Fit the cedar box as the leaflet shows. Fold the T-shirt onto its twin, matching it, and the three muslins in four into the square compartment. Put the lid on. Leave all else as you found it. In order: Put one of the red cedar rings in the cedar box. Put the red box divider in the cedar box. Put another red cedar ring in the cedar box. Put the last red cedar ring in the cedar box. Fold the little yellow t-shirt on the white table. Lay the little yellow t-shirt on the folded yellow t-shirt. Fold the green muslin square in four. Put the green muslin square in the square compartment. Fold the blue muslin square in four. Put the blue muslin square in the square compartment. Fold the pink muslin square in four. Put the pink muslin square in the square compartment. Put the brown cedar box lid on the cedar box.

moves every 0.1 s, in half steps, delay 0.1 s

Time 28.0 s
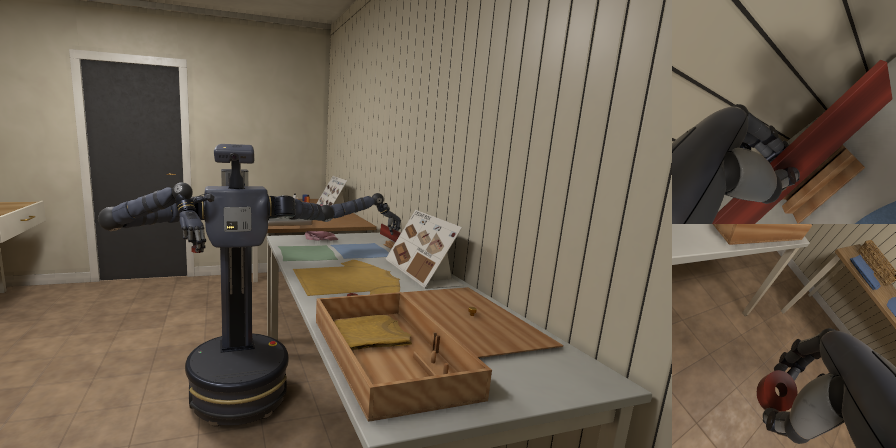C512 R375608610500600500560500420037t515520624i523573626m506573625r490543556l478542551e285589632 L591633814500600500402500480002t516462624i520444626m504446625r488449621l473449609e492605794

L494442497
L489438494
Rt502510498i500495499 L482436485500502500500
L473442476500504500500
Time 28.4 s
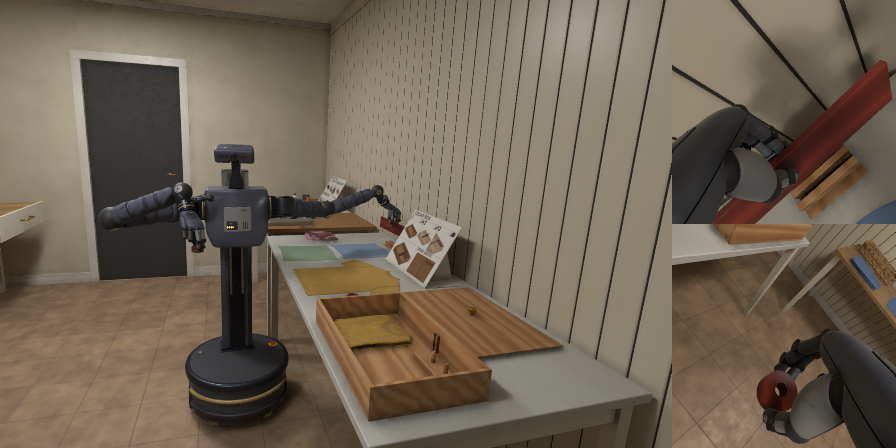C512 R375608610500600500560500420037t515520624i523573626m506573625r490543556l478542551e285589632 L590621813500600500402500480002t516462624i520444626m504446625r488449621l473449609e492599795

L463454459500508502500
L453468445500512502500t502467482r500502499l500501500
L448478436500514500500
L446482434500516500500
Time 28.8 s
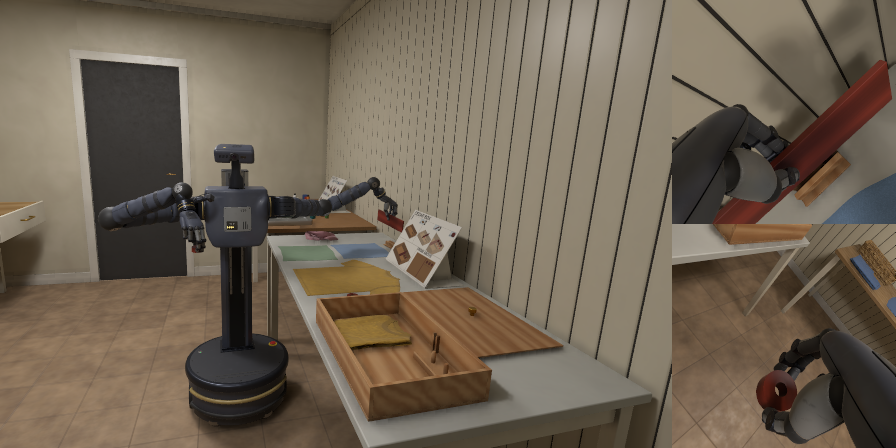C512 R375608610500600500560500420037t516520624i524573626m506573625r490543556l478542551e285589632 L580610803500600501401500487002t516461624i520443626m504446625r488449621l473450609e485600800

L447484432500516502500
L449484431498514502500t501468484i500522490l499499500
L451484429498516502500
Rt500509499 L453486427498518502500
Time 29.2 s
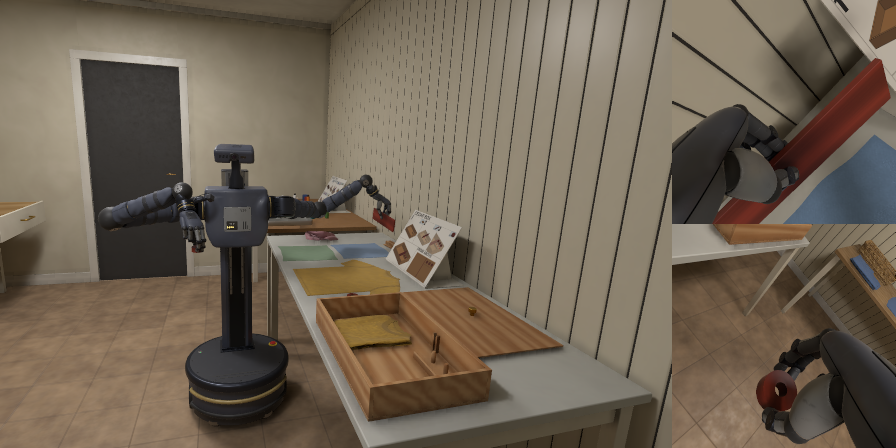C512 R375608610500600500560500420037t516520624i524573626m506573625r490543556l478542551e285589632 L569606788500600501400500499002t516461624i520443626m504446625r488449621l473450609e480603802

L456488421500520500500
L459488418500520500500
L465490417498520502500
L469490413498522502500
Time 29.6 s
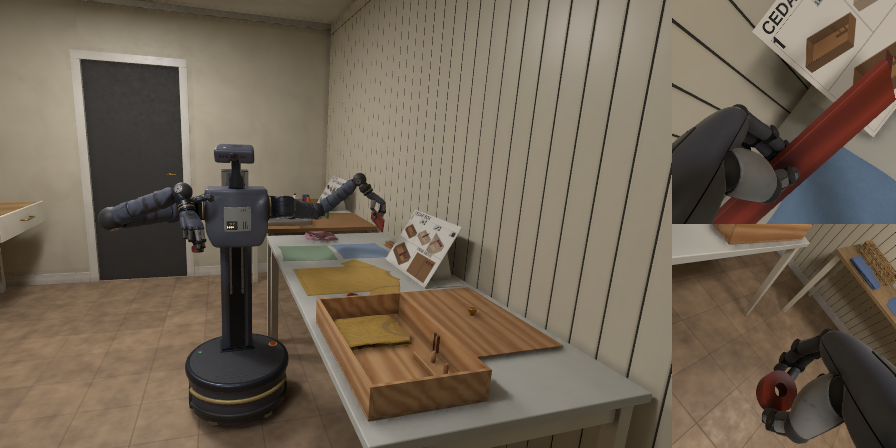C512 R375608610500600500560500420038t516520625i524573626m506572625r490543556l478542551e285589632 L559604770501600501401501513002t516461624i521443626m504446625r488449621l472449609e480605802

L474492412500524502500
L476494408500524502500e531502482
L480496407498524500500e535504477
L484496407498526500500
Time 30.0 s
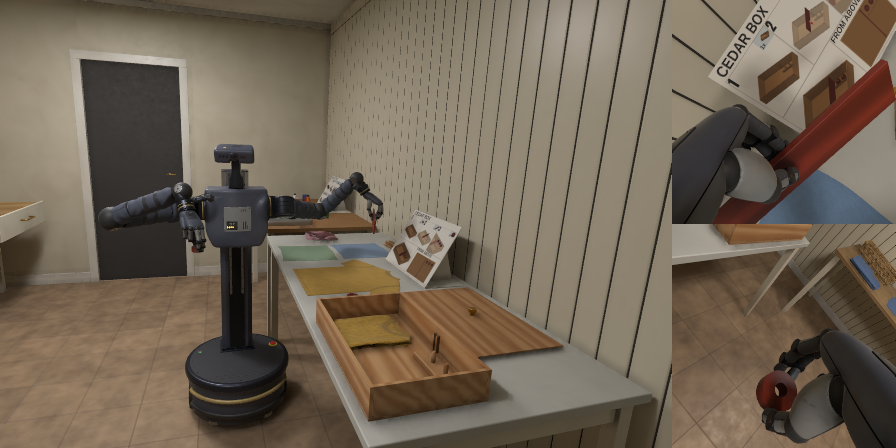C512 R375608610500600500560500420038t516520625i524573626m506572625r490543556l478542551e285589632 L554602753500600501404500529002t516461624i521443626m504446625r488449621l472449609e484604800

L484496407500526500500
L484496407500526500500
L482496407500526500500
L480496407498526502500e541490467
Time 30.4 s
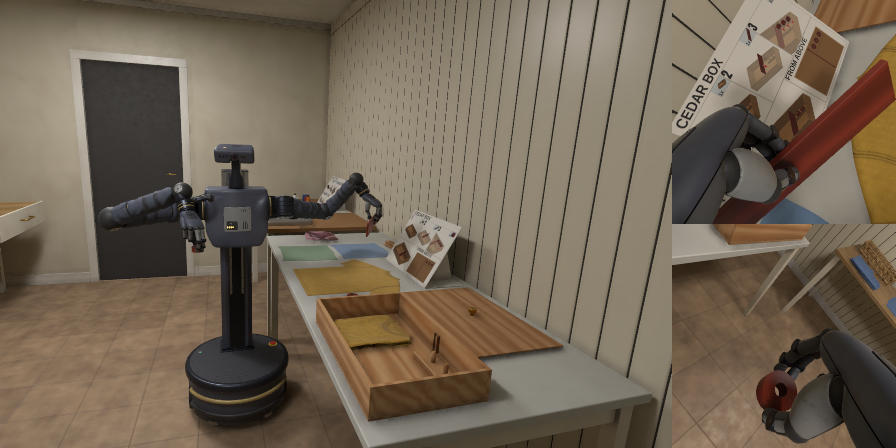C512 R375608610500600500560500420038t516520625i524573626m506572625r490543556l478542551e285589632 L551602732500600501412500547002t516461624i521443626m504446625r488449621l472449609e492602794

L476496408498526500500e541492463
L474498410500526500500e539488463
L470498411500524500500t500468483i498523489l501501500e540484459
L464496410500524500500
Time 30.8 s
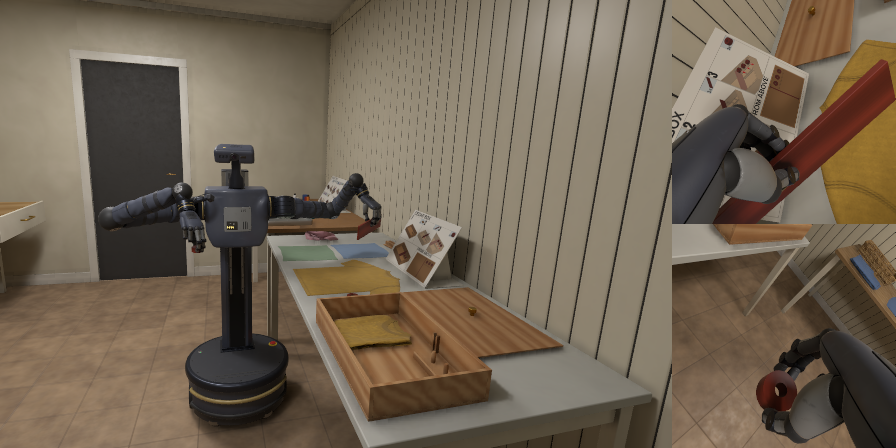C512 R375608610500600500560500420038t516520625i524573626m506572625r490543556l478542551e285589632 L545601709500600501424500565002t516461624i521443626m504446625r488449621l472449609e503599784

L459498414500526500500
L457498415498526500500
L452498419498524500500
L450498421500524502500
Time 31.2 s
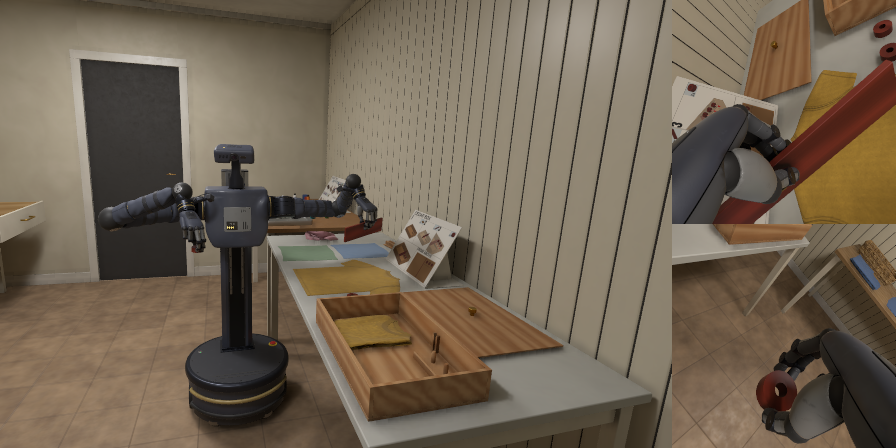C512 R375608610500600500560500420038t516520625i524573626m506572625r490543556l478542551e285589632 L535601690501600500438500579002t516461624i523444626m504446625r488448621l473449609e511594775

L446498422500524502500
L443498426498522500500
L439500427498522500500
L435500431500524500500
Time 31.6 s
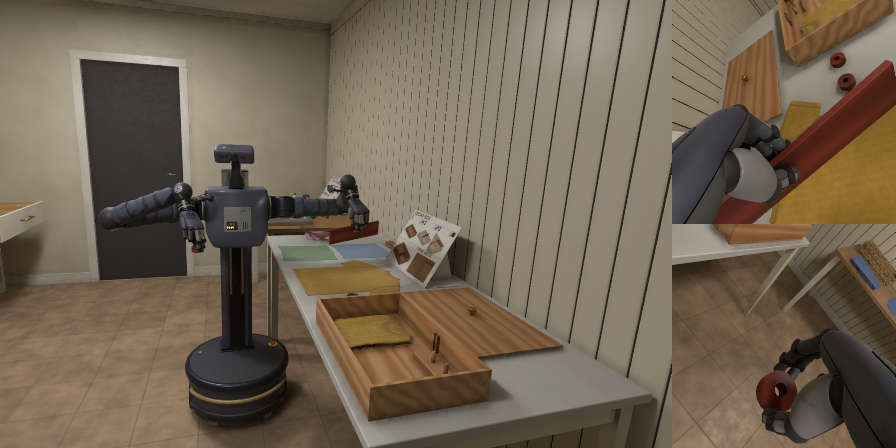C512 R375608609500600500560500420038t516520625i524573626m506572625r490543556l478542551e285589632 L523600672500600500453500588002t516461624i523444626m504446625r488448621l473449609e517589763

L435498431500524500500
L435498431500522500500
L434500433500522500500
L434500433498522500500
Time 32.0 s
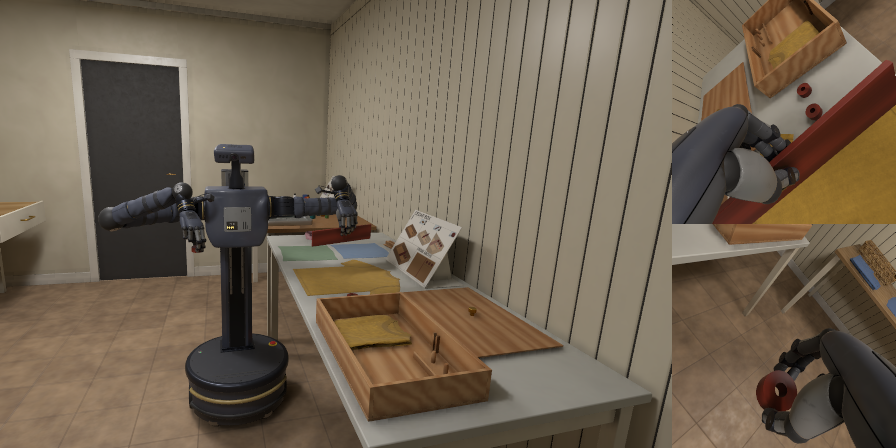C512 R375608610500600500560500420038t516520625i524573626m506572625r490543556l478542551e285589632 L509600657500600501470499595002t516461624i523444626m504446625r488448621l473449609e522585748

Rt500510498m500496500 L434498433498522502500e508478428
L434498433500522502500
L434498433500522500500
L438502437500520500500t499468484
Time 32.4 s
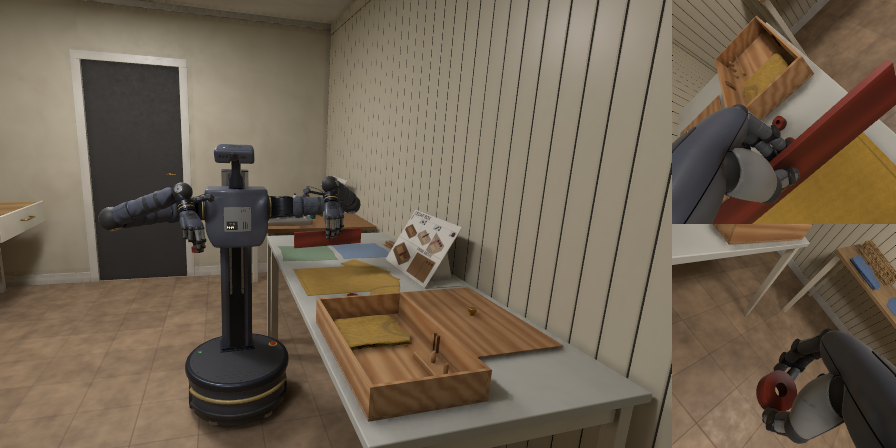C512 R375608610500600500560500420037t516520624i524573626m506573625r490543556l478542551e285589632 L496600644500600500485500599002t516461624i523444626m504446625r488448621l473449609e524582735

L452500451498514500500
L470498468498510500500
L486498486
hold
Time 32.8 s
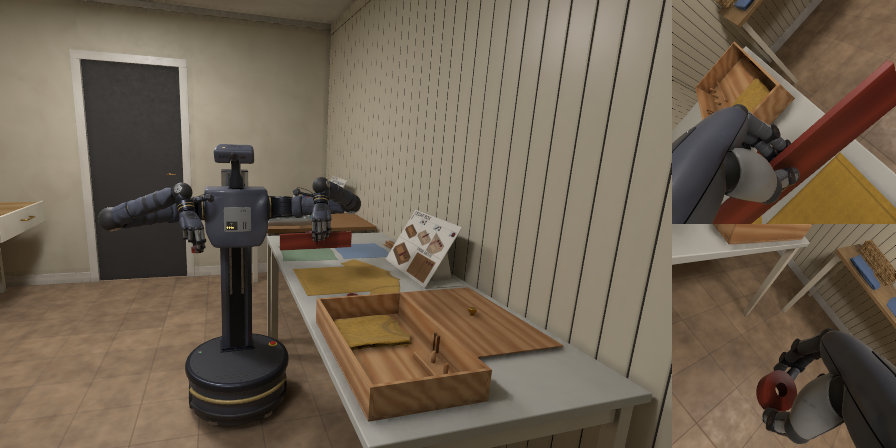C512 R375608609500600500560500420037t515520624i524573626m506573626r490543556l478542551e285589632 L485600632500600500497500600002t516462624i523444626m504446625r488448621l473449609e523579721

hold
hold
Li497523488m501507497l501501499
B504500500
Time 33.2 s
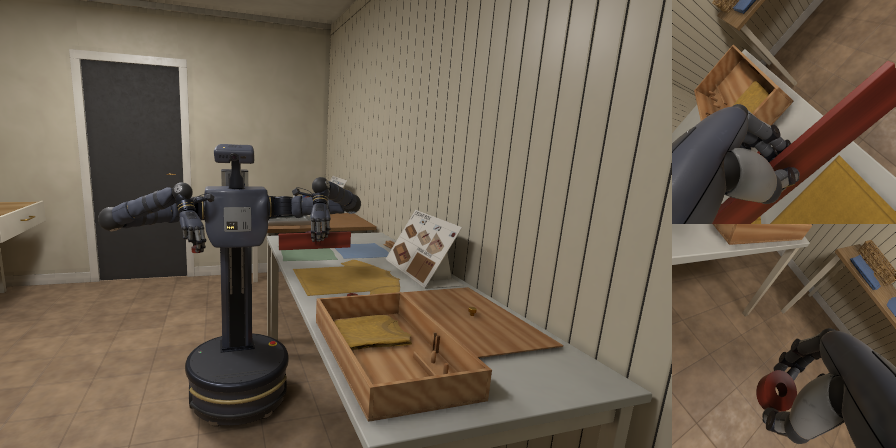C512 R375608610500600500560500420037t515520624i524573626m506573626r490543556l478542551e285589632 L485601632500600500497500600002t516462624i522444626m504446625r488448621l473449609e523579722

B510500499
B516500498
B521500497
B527500497
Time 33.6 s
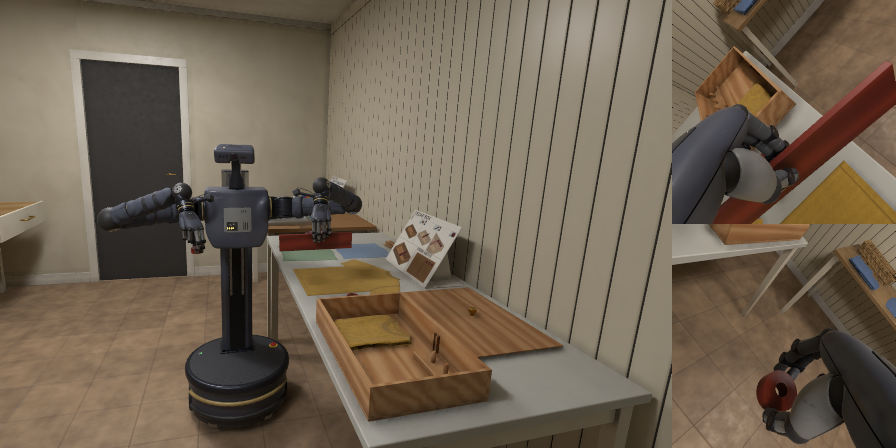C512 R376608605500600500559500419037t515520624i524573626m506573626r490543556l478542551e286589629 L486600627500600500497500600002t515462624i520444625m505446625r488448621l473450609e524579718

B532500497
B537500496
B543500495
B548500495
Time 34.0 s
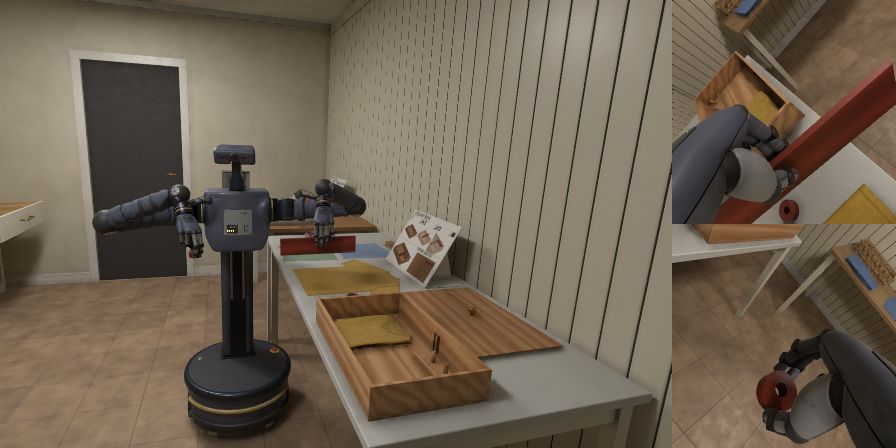C512 R379608591500600500558500419037t515520624i524573626m506573626r490543556l478542551e288589616 L489600612500600500498500600002t515462624i520444625m505446625r488448621l473450609e528579703

B551500495
B555500494
B559499493
B562499493
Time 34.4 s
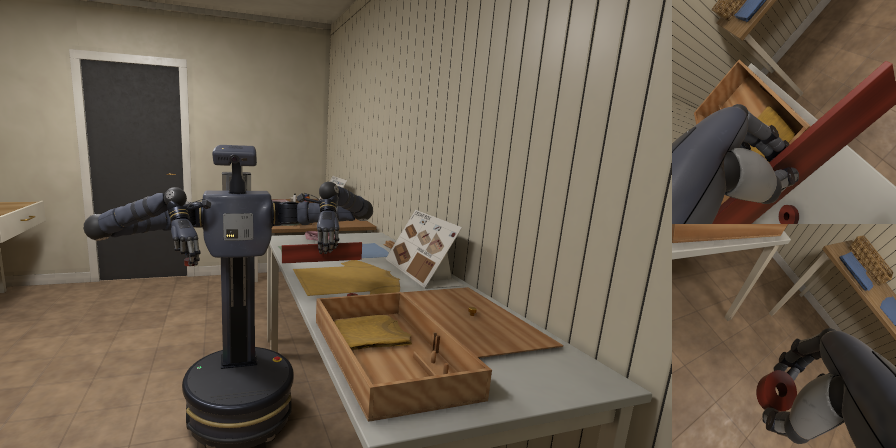C512 R383608565500600500557500418037t515520624i524573626m506573626r490543556l478542551e294589590 L494600583500600500500500600002t515462624i520444625m505446625r488448621l473450609e535579671

B565500495
B568500495
B569499493
B570499492
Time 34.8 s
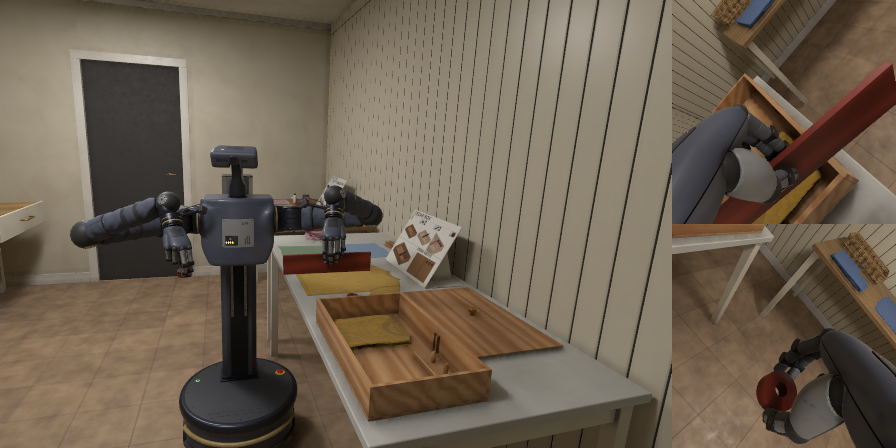C512 R388608536500600500555500417037t515520624i524573626m506573626r490543556l478542551e299589563 L499601552500600500503500600002t515462624i520444625m505446625r488448621l473450609e542579639

B572500494
B573500494
Rt502509499i499495499m500495498 B572499492
B571499491
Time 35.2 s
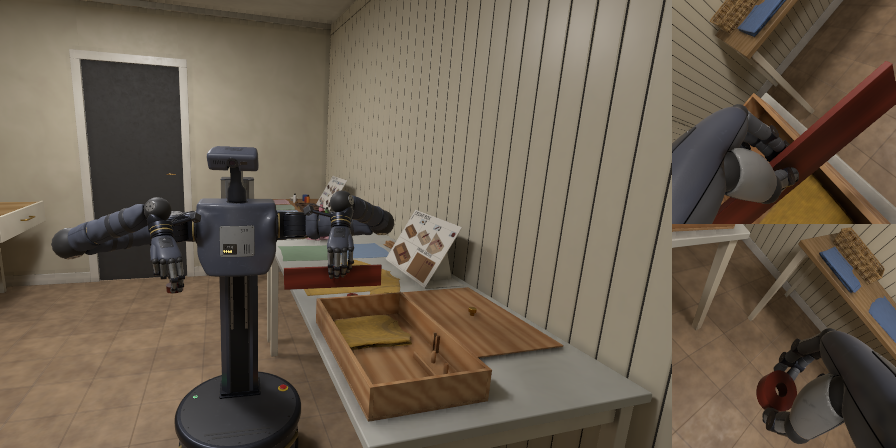C512 R392608508500600500554500416037t515520624i524573626m506573626r490543556l478542551e303589541 L503601523500600500504500600002t515462624i520444625m505446625r488448621l473450609e547579614

Lt501468484i499522489l499500500 B571499494
B569500495
Rt500510498i499496499 B567500494
B565499493
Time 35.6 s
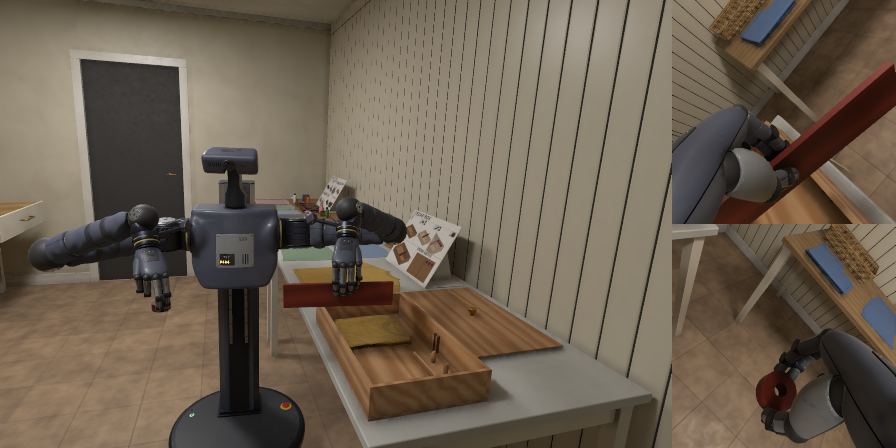C512 R396608474500600500552500414038t517520625i524573625m506572625r490543556l478542551e308589506 L507601486500600500507500600002t515462624i521444625m505446625r488448621l472449609e554579572

Li498523489l501502500 B562499493
B559500495
L500498502 B555500496
B551500495
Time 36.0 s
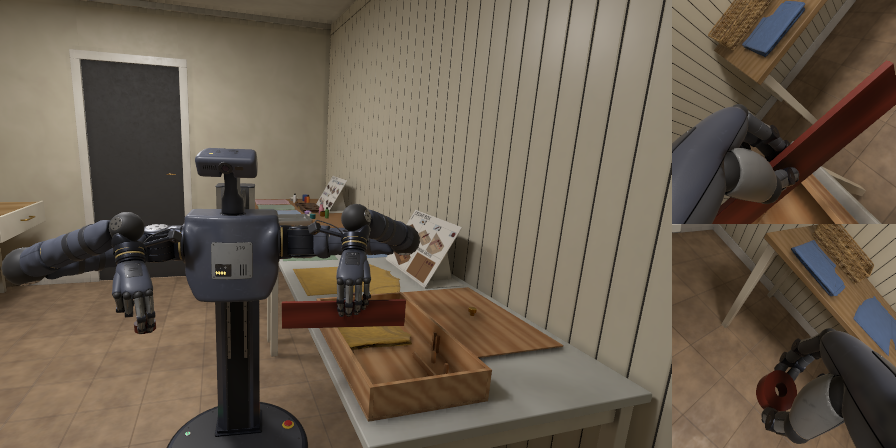C512 R398608452500600500550500414037t516520624i523573625m506572625r490543556l478542551e311589487 L509601462500600500508500600002t515462624i521444626m505446625r488448621l473450609e557579550

Ll500500499 B547500495
B542500495
B537500495
Ll501501500 B532500496
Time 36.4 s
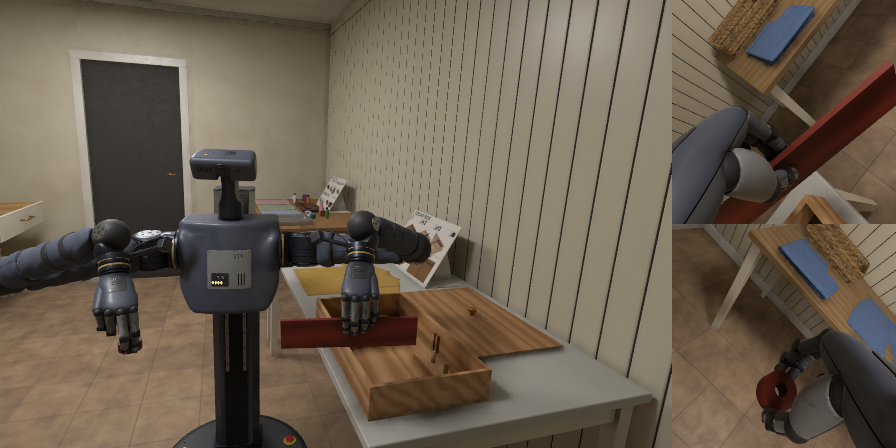C512 R400608432500600500549500413037t516520624i523573625m506572625r490543556l478542551e313589468 L511601440500600500510500600002t515462624i521444626m505446625r488448621l472449609e560579527

B526500497
Rt499510498 B521500498
B515500499
B509500499
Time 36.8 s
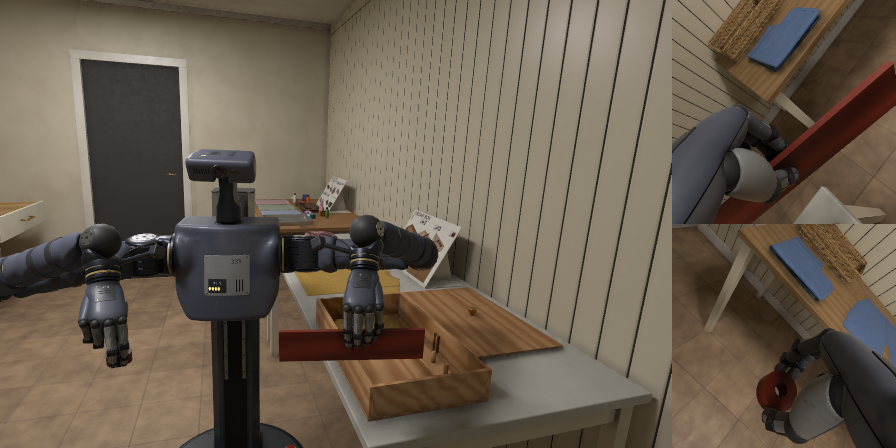C512 R400608421500600500548500412037t516520624i523573625m506573625r490543556l478542551e314589456 L512601428500600500511500599002t515462624i521444626m505446625r488448621l473450609e562579512

hold
B501500504
B500500511
B500500520
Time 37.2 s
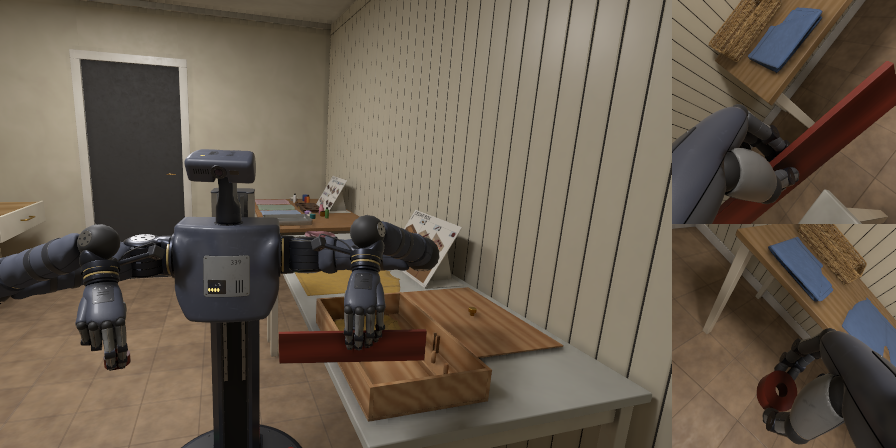C512 R402608420500600500549500413037t515520624i523573625m506573625r490543556l478542551e315589453 L513600429500600500509500600002t515462624i521444626m505446625r488448621l473450609e563579513

B500500527
L502500502 B500500534
R502500500 B500500541
L502498502 B500500548
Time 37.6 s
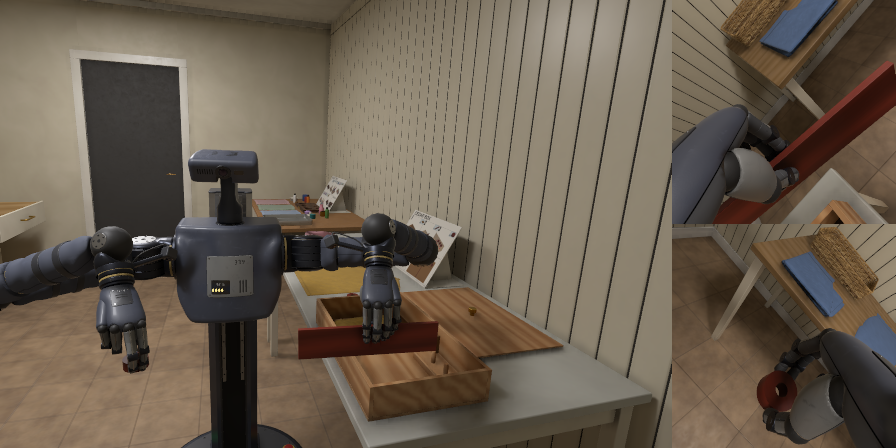C512 R414608418500600500558500418037t515520624i523573625m506573625r490543556l478542551e325589443 L524601438500600500499500600002t515462624i521444626m505446625r488448621l473450609e565579527

B500500554
R502498500 B500500559
R502498502 B500500564
B500500569
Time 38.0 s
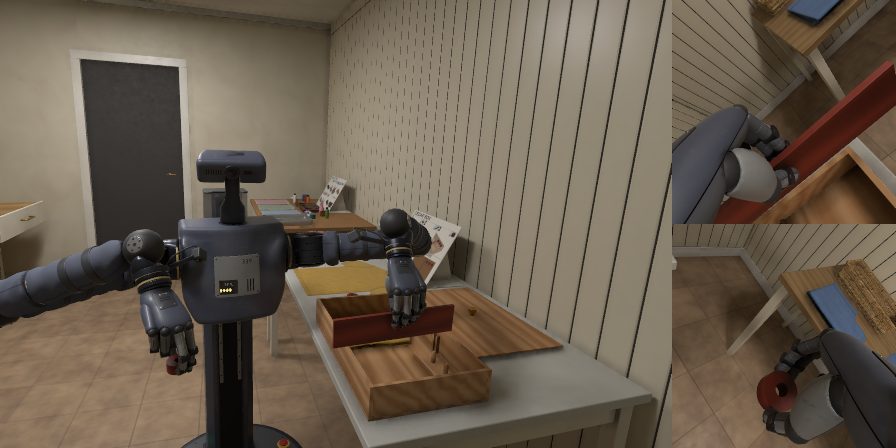C512 R434608418500600500570500428037t515520624i523573625m506573625r490543556l478542551e338589431 L539601455500600500484500599002t515462624i521444626m505446625r488448621l473450609e565579546

L499500502 B500500573
B500500576
B500500578
B500500580
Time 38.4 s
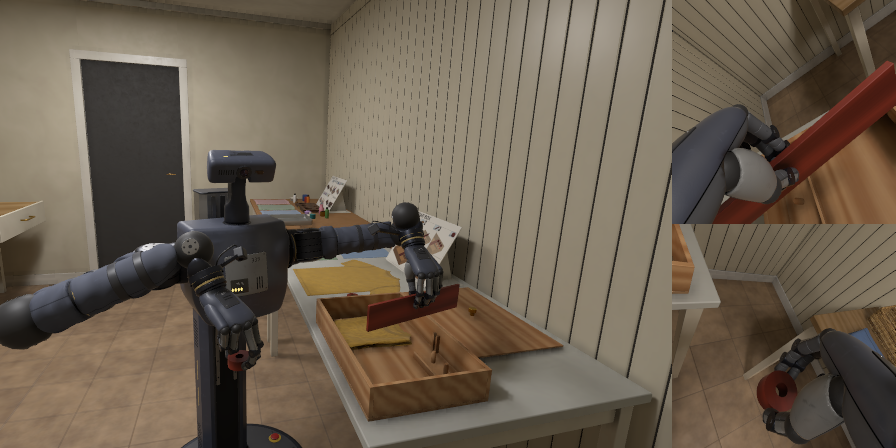C512 R461608423500600500584500446037t515520624i523573625m506573625r490543556l478542551e365589414 L556601483500600500462500592002t515462624i521444626m505446625r488448621l473450609e561579577

L499498502t501469485l501502499 B500500581
B500500582
B500500582
B500500580
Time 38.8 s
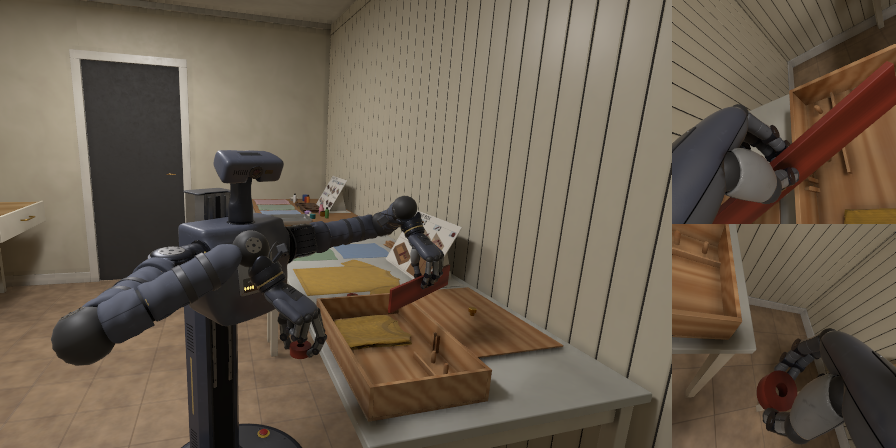C512 R493608438500600500596500472037t515520624i523573625m506573625r490543556l478542551e407589402 L566601523500600500437500578002t515462624i521444626m505446625r488448621l473450608e542579617

R500500500 B500500578
B500500576
B500500572
B500500568
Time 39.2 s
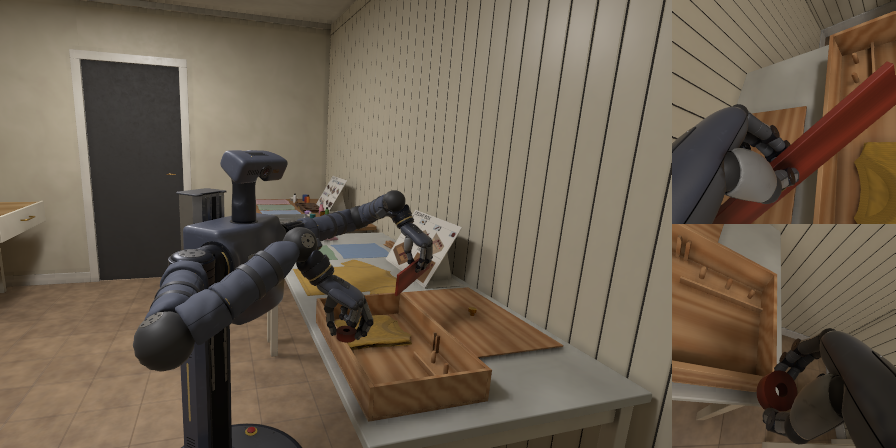C512 R515608457500600500600500495037t515520624i523573625m506573625r490543556l478542551e440589402 L566601556500600500421500561002t515462624i521444626m505446625r488448621l473450608e521579643

B500500563
B500500558
B500500552
L501500497 B500500546
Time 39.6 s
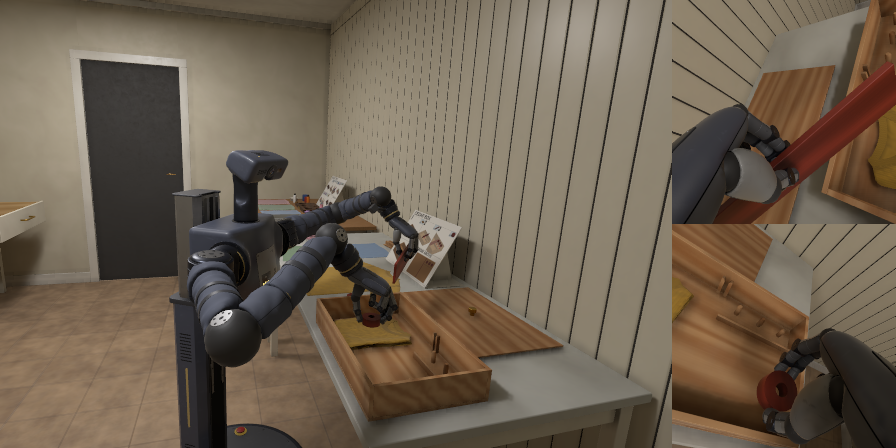C512 R528608475500600500599500513037t515520624i523573625m506573625r490543556l478542551e465589407 L561601582500600500411500546002t515462624i521444626m505446625r488448621l473450608e501579659

R497500499 B500500540
B500500533
L499498498 B500500525
R499498498 B500500517
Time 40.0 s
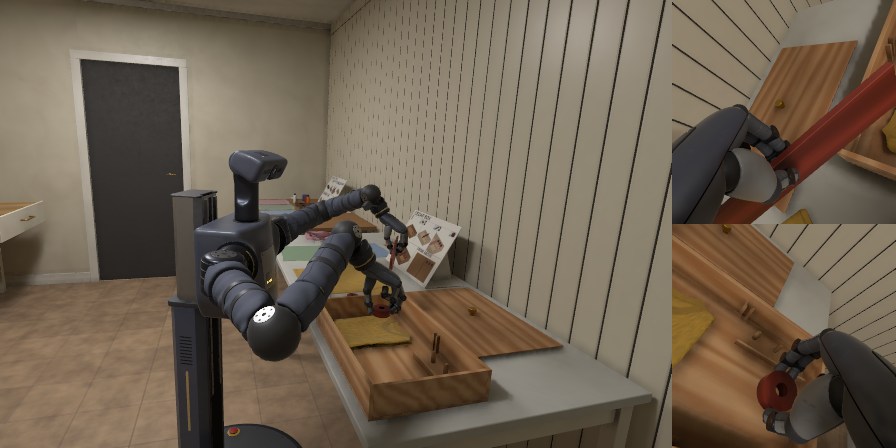C512 R534608486500600500597500524037t515520624i523573625m506573625r490543556l478542551e478589412 L556601596500600500407500536002t515462624i521444626m505446625r488448621l473450608e488579666

R499500496 B500500510
R499500496
L500498498
hold
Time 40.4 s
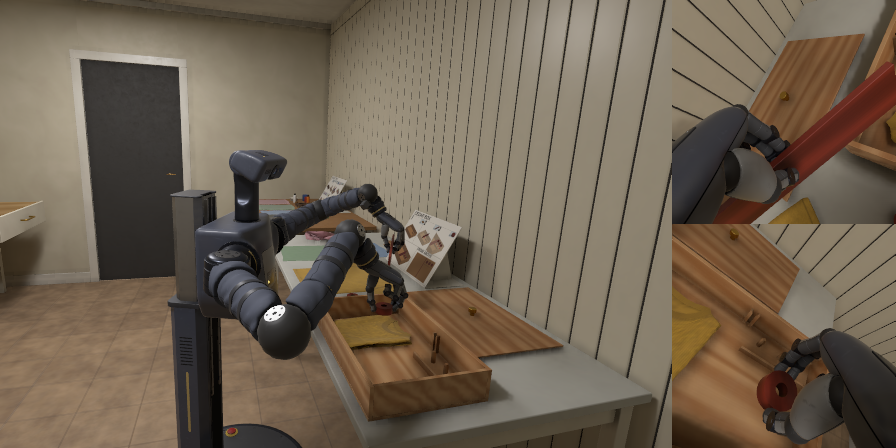C512 R535608488500600500597500525037t515520624i523573625m506573625r490543556l478542551e480589413 L555601598500600500406500535002t515462624i521444626m505446625r488448621l473450608e486579667

hold
L500500500
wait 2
E501506
E506525
E512551
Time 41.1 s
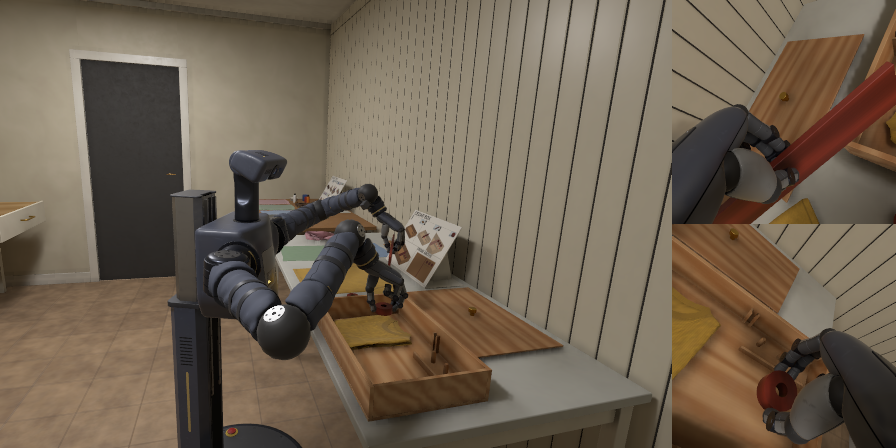C512 R535608488500600500597500525037t515520624i523573625m506573625r490543556l478542551e480589412 L555600598500600500406500535002t515462624i521444626m505446625r488448621l473450608e486579667

Lt502469485i498524488m500506497l501501500 E515567
E514561
hold
hold
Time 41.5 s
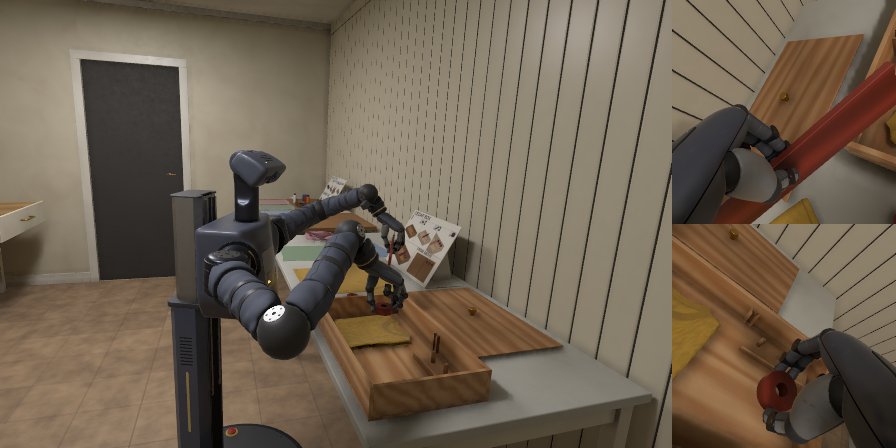C512 R535608488500600500597500525037t515520624i523573625m506573625r490543556l478542551e480589412 L555601598500600500406500535002t516462624i521444625m504446625r488448621l473450609e486579667

hold
hold
hold
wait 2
R508500497500498500500 L497500482500506500500
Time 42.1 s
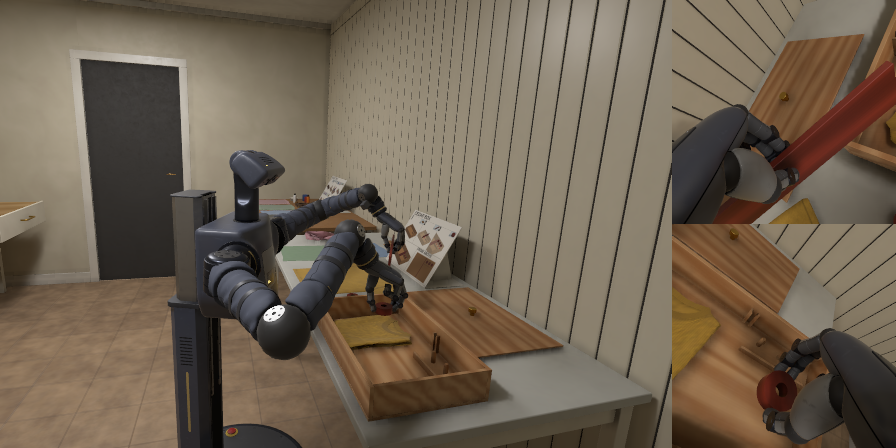C512 R535608488500600500597500525037t515520624i523573625m506573625r490543556l478542551e480589412 L555601598500600500406500535002t516462624i521444625m504446625r488448621l473450609e486579667

R517502493500494500500t501509498 L495500460500514500500
R525504489500492500500 L494502436500524500500
R532506486500490500500 L492504420498530500500
R534506486500488500500 L491506414498532498500
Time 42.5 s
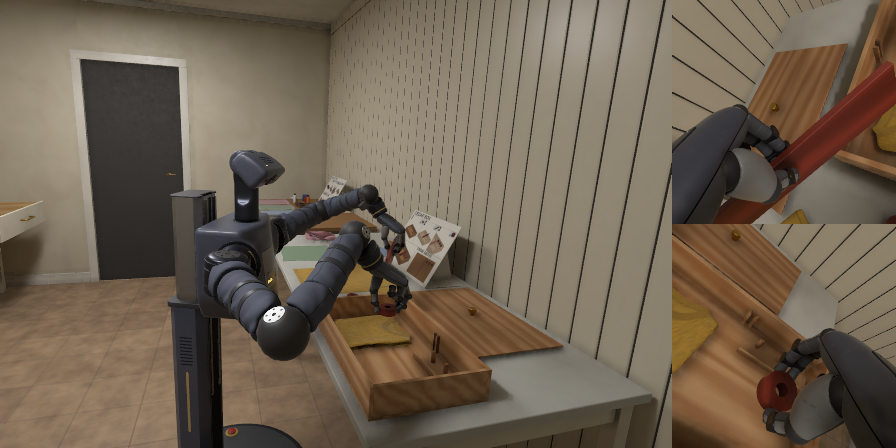C512 R538608486500600500596500529038t515520624i523573625m506573625r490543556l478542551e480590412 L554601590500600500410500544002t516462624i521444625m504446625r488448621l473450609e491579664

R534506486500488500500 L491506416498532498500
R534504486500488498500t501510498m500495498 L491504414498532500500e546494463
R534504486500488498500 L491504414498532500500e544490462
R534506486500488500500t501511498i500495499m500494498 L491504414498532498500
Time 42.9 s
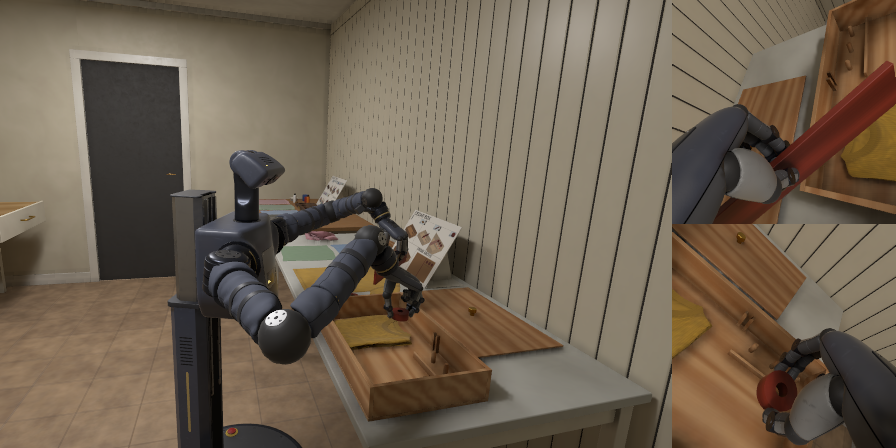C512 R547610483500600500592500539037t516520624i523573625m506572625r490543556l478542551e481592413 L552602568500600499426501567002t516462624i521444625m504446625r488448621l473450609e504577654

R534506486500490500500t501511499 L489504415496532499500
R536504485500490500500 L491504416496532501500
R534504488502488500500t500512498 L491504416498532500500
R534506488500488498500t500513498 L491504414498532498500
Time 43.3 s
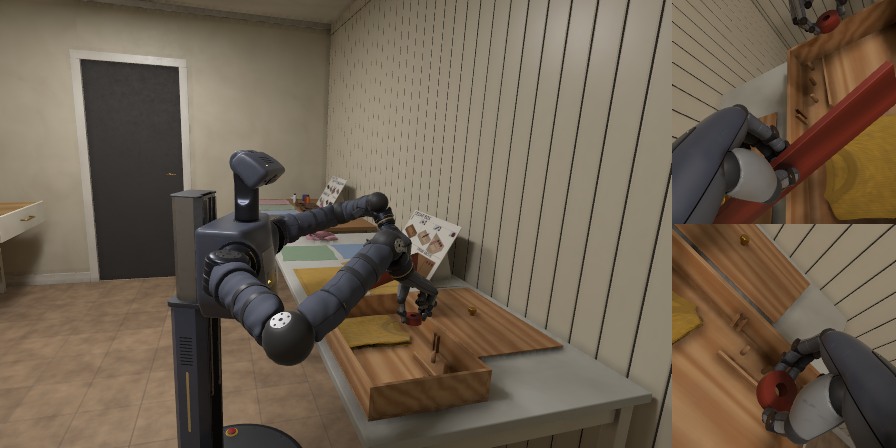C512 R555611480500600500588500547037t516520624i524573625m506572624r490543556l478542551e483593414 L550603549500600497445502584002t516462624i521444625m504446625r488448621l473450609e514578642

R534506486500488498500i499494499 L491504414498532498500e540500438
R534504486500488500500 L489504417498532500500e537498434
R534504486500488500500 L489504417498532498500e534500431
R534504486500488500500t501514497m499493498 L491506416498530498500
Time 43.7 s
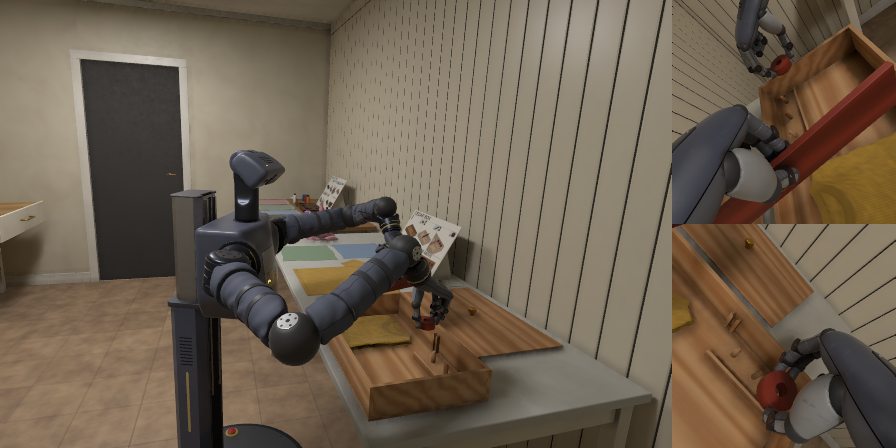C512 R562612477500600500584500554037t516520624i524573625m506572624r490543556l478542551e485594416 L548604532499600496465503593002t516462624i521444625m504446625r488448621l473450609e521578631

R534506486500490500500 L491512418498528500500
R534506486500490498500m500493498 L493522430498522500500
R534504488500488498500 L494530446498514498500
R534504488500488500500 L496536464498508498500
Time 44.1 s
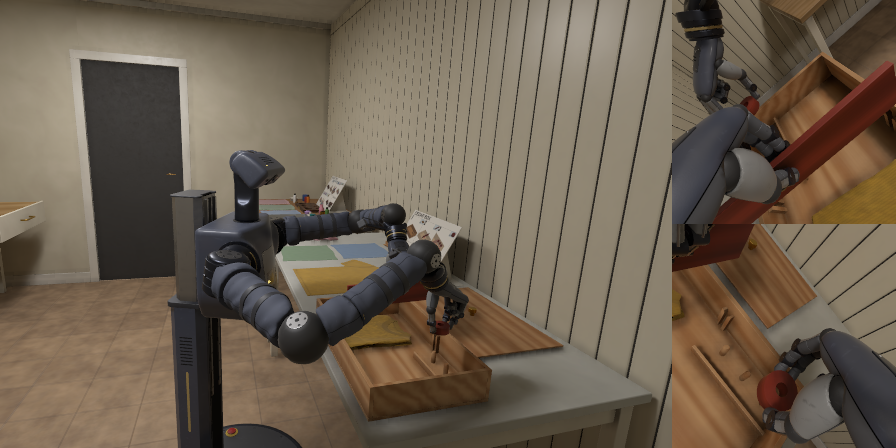C512 R570614473500600500579500562037t516521624i524573625m506572624r490543556l478542551e490595420 L546608513499600495486504599002t516462624i521444625m504446625r488448621l473450609e528581613

R534504488500488500500 L497538474
R534504488500488500500 L498538478
R532504488500490500500 L498536480
R526504489498492498500 L499528486t501469485r501502499l500501499
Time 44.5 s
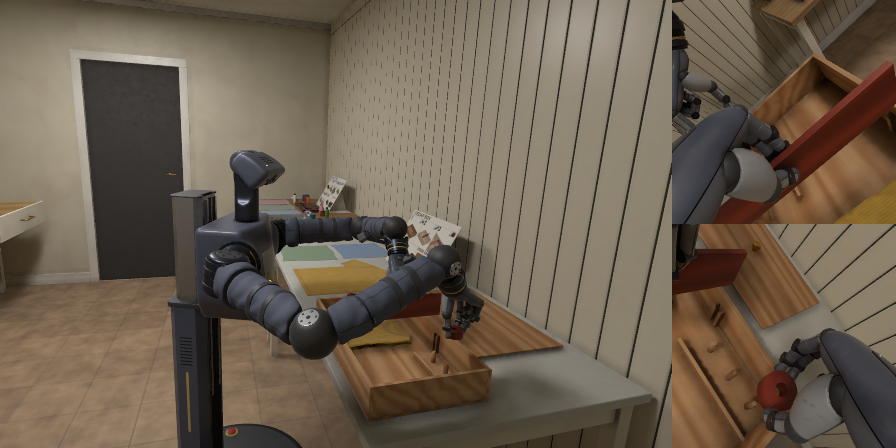C512 R577614471500600501573500568037t516521624i524573625m506572624r490543556l478542551e494595424 L546616508499600495489505599002t516462624i521444625m504446625r488448621l473450609e528585610

R517502493498494498500 L501518492
R508500497 L499508496
Le500496500
hold
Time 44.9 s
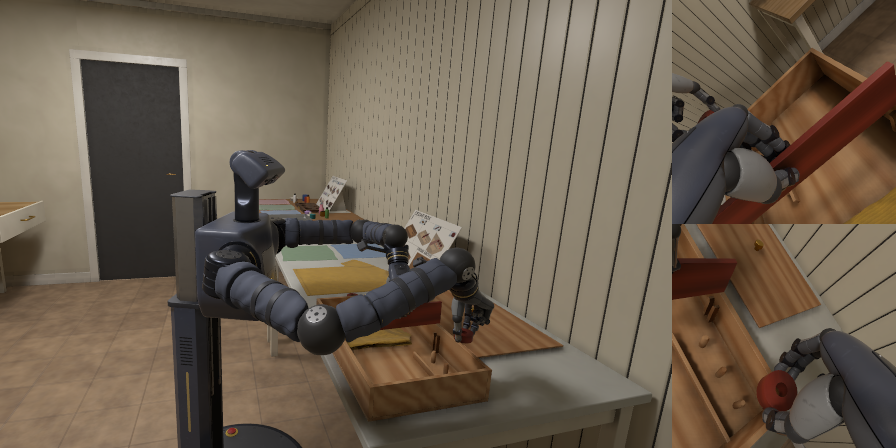C512 R582615469500600500570500572037t516521624i524573625m506572624r490543556l478542551e497594426 L546620505499600494489505599002t516462624i521444625m504446625r488448621l473450608e529587609

hold
L501502504
L501502506500502500500
L501502506
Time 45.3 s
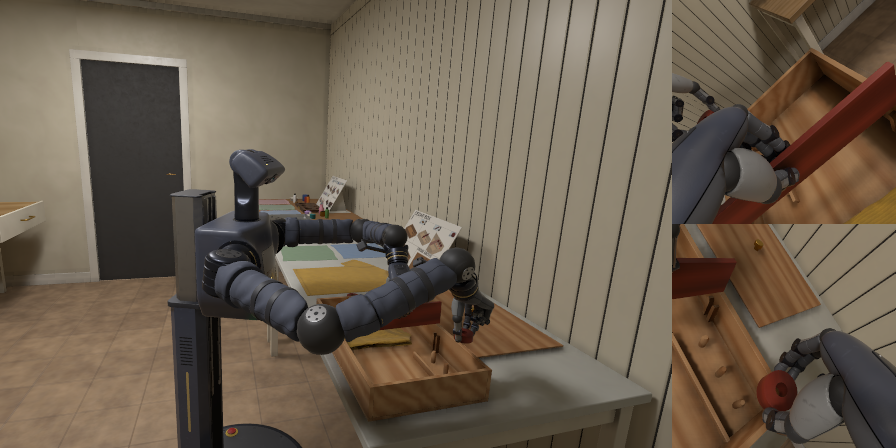C512 R582615469500600500570500571037t516521624i524573625m506572624r490543556l478542551e497594426 L546621506499600494489505599002t516462624i521444625m504446625r488448621l473450608e529587609

L501504508r500501500
L499508506
L498510502
L498508498
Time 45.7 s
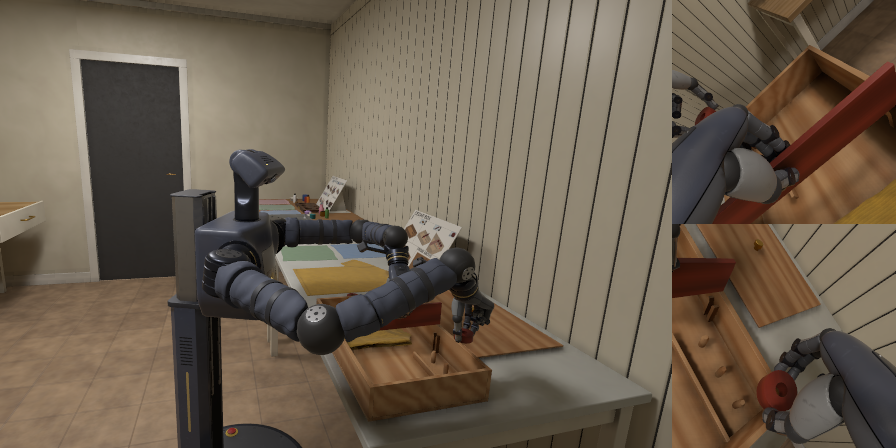C512 R582615469500600500570500571037t516521624i524573625m506572624r490543556l478542551e497594426 L546622507499600494489505599002t516462624i521444625m504446625r488448622l473450608e529588610

L498506498r500503499
L496506499
L498508500498500502500
L500510500
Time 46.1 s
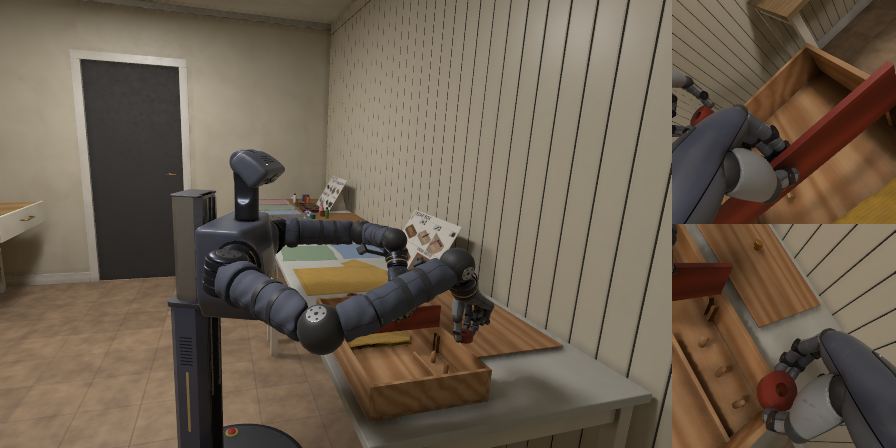C512 R582615469500600500570500571037t516521624i524573625m506572624r490543556l478542551e497594426 L545623507499600495489505599002t516462624i521444625m504446625r488448622l473450608e529589610

L502510500
L500508500500500502500
L500504502
hold
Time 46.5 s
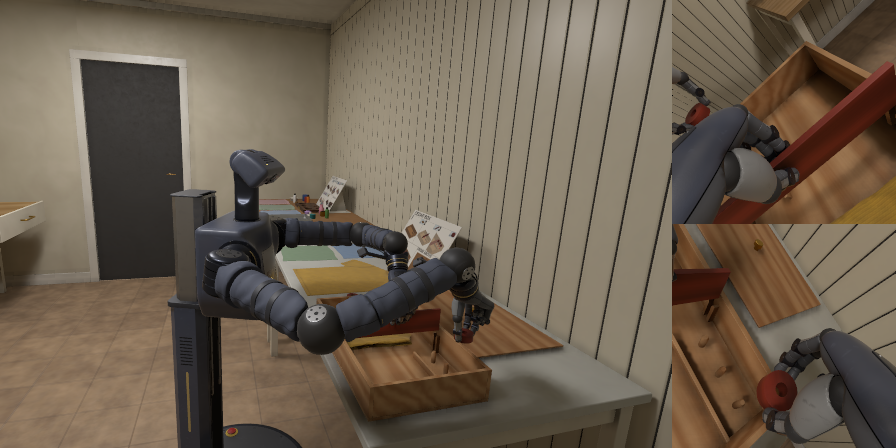C512 R582615469500600500570500571037t516521624i524573625m506572624r490543556l478542551e497594426 L546626507497600494489506599002t516462624i521444625m504446625r488448622l473450608e528590610

hold
hold
L500504500
L500508500
L500512500
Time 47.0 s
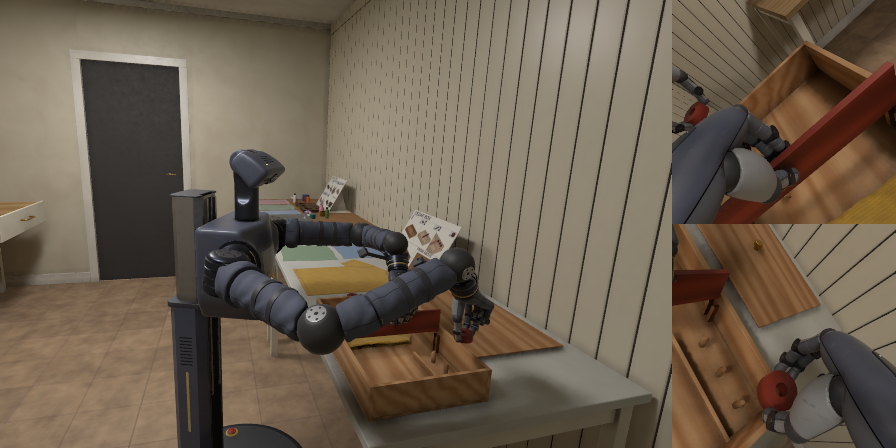C512 R582615469500600500570500571037t516521624i524573625m506572624r490543556l478542551e497594426 L546627507497600494489506599002t516462624i521444625m504446625r488448622l473450608e528591610

L500514500
L500516500i498524487m500505498l502501500
L500516500
L500516500
